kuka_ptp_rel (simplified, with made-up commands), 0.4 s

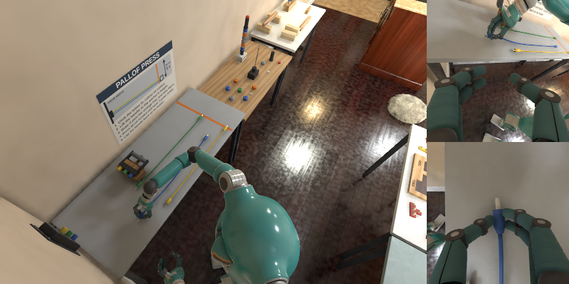R joints 31 64 -25 107 64 -69 80, 491 -313 48, 38 22 -90, 69 -72 12, 13, tips 0 -13 144, 12 15 146, -12 17 146. L joints 31 20 -20 125 -118 79 -91, 375 -36 164, 18 -84 -52, -88 -37 30, 40, tips 0 29 145, 12 -28 146, -12 -28 146. Torso joints 480. Base. Camera 281 214 1405, -19 -55 -81, -96 26 4

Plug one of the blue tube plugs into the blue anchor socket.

R: PTP_REL {A1 9.78, A2 -2.34, A3 -3.04, A4 -1.08, A5 -10.19, A6 -3.45, A7 1.64}
R: GRIP(0.0)
R: SET_thumb({thumb_x 0.0, thumb_y -3.0, thumb_z 2.5})
R: SET_index({index_x 0.0, index_y 3.0, index_z 1.5})
R: SET_middle({middle_x 0.0, middle_y 2.4, middle_z 2.0})
L: GRIP(39.8)
